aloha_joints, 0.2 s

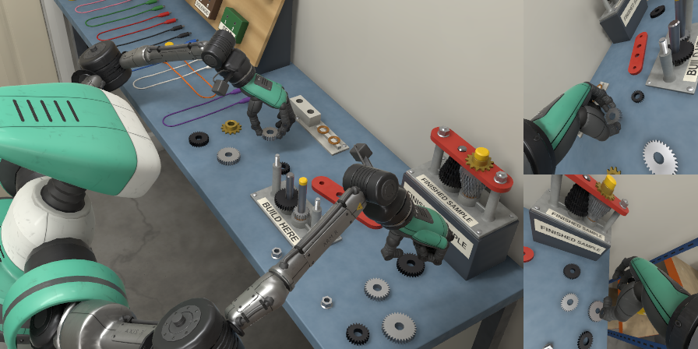R joints -19 134 65 78 95 -74 37, 707 -282 134, -1 0 -100, 99 -13 -1, 24, tips 17 20 107, 16 74 107, 6 44 74, -10 40 66, -21 39 60. L joints 122 62 -69 109 85 -76 23, 616 195 59, 3 -2 -100, -91 42 -4, 29, tips 15 -23 124, 21 -67 126, 3 -68 126, -12 -61 122, -28 -63 109. Torso joints 26. Base. Camera 230 -916 1001, 23 70 -67, 95 -31 1
[2.126, 1.080, -1.198, 1.898, 1.482, -1.333, 0.403, 0.30, 0.015, -0.023, 0.124, 0.021, -0.067, 0.126, 0.003, -0.068, 0.126, -0.012, -0.061, 0.122, -0.028, -0.063, 0.109, -0.329, 2.341, 1.137, 1.359, 1.663, -1.288, 0.639, 0.25, 0.017, 0.020, 0.107, 0.016, 0.074, 0.107, 0.006, 0.044, 0.074, -0.010, 0.040, 0.066, -0.021, 0.039, 0.060, 0.026, 0.000, 0.000, 0.000]

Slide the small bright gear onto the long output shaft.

[2.199, 0.951, -1.170, 1.844, 1.488, -1.428, 0.469, 0.15, 0.015, -0.034, 0.122, 0.021, -0.060, 0.124, 0.004, -0.063, 0.124, -0.012, -0.062, 0.122, -0.028, -0.063, 0.109, -0.330, 2.340, 1.137, 1.358, 1.663, -1.288, 0.639, 0.25, 0.017, 0.020, 0.107, 0.016, 0.074, 0.107, 0.006, 0.044, 0.074, -0.010, 0.040, 0.066, -0.022, 0.039, 0.059, 0.026, 0.000, 0.000, 0.000]
